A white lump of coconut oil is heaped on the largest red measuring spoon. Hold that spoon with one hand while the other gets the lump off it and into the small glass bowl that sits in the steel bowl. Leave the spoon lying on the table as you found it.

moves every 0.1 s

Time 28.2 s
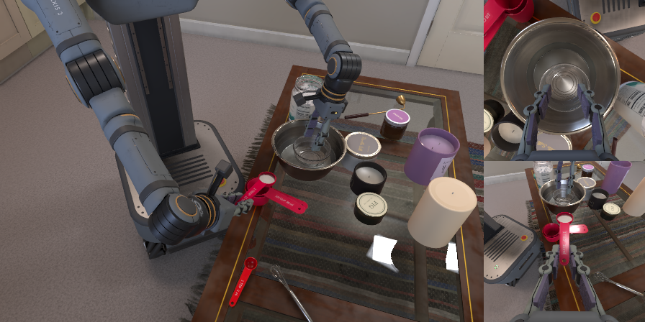C547 R500659371547562563580501440016e432601399 L550677442480598495477500597049e543606520

hold
hold
hold
hold
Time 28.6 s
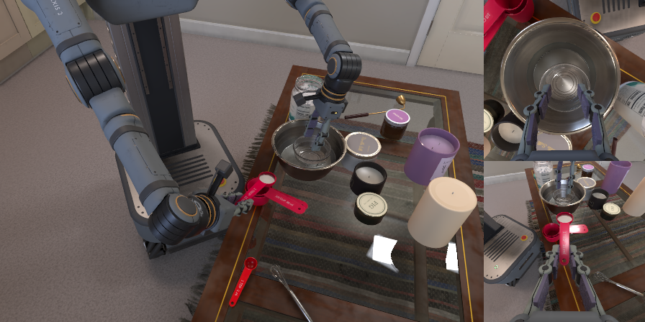C547 R500659371547562563580501440016e432601399 L550677442480598495477500597049e543606520

hold
hold
hold
hold
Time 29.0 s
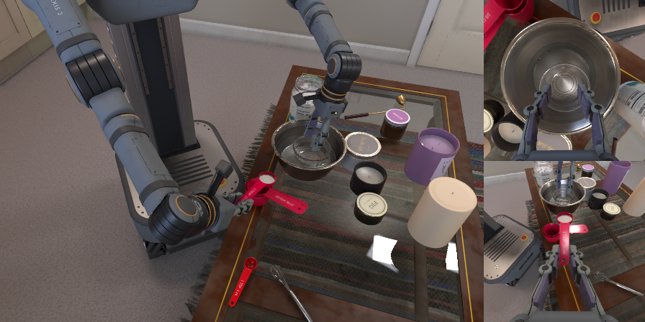C547 R500659371547562563580501440016e432601399 L550677442480598495477500597049e543606520

hold
hold
hold
hold
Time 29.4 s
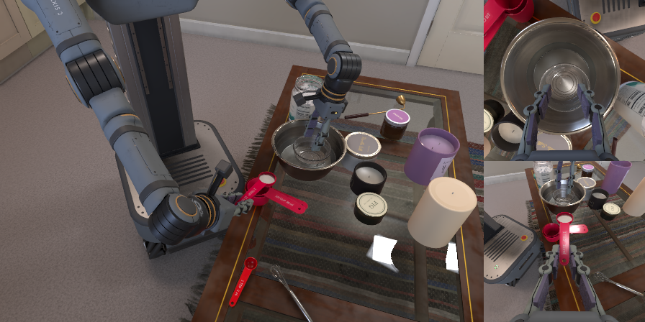C547 R500659371547562563580501440016e432601399 L550677442480598495477500597049e543606520

hold
hold
hold
hold
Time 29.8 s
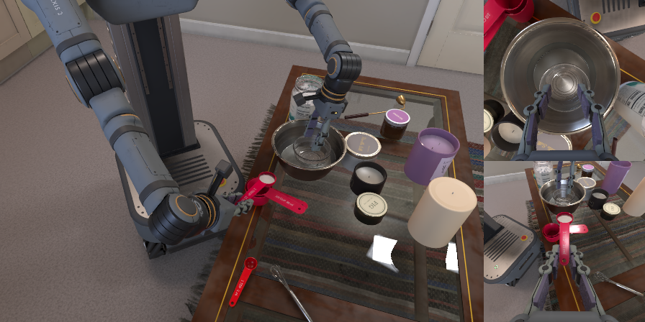C547 R500659371547562563580501440016e432601399 L550677442480598495477500597049e543606520

hold
hold
hold
hold
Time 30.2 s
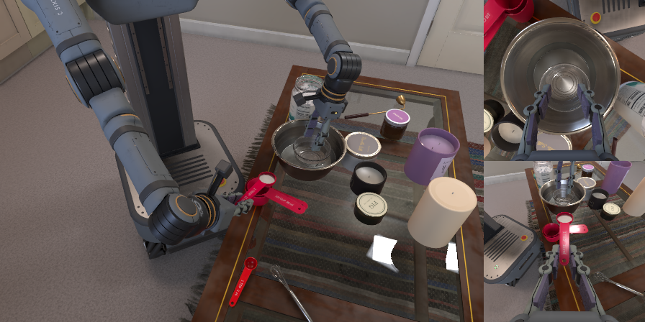C547 R500659371547562563580501440016e432601399 L550677442480598495477500597049e543606520

hold
hold
hold
hold
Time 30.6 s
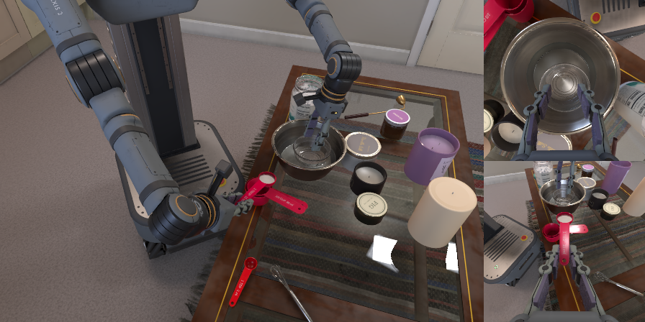C547 R500659371547562563580501440016e432601399 L550677442480598495477500597049e543606520

hold
hold
hold
hold
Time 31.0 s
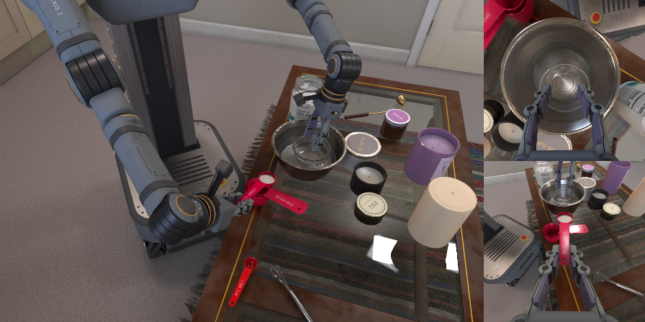C547 R500659371547562563580501440016e432601399 L550677442480598495477500597049e543606520

hold
hold
hold
hold
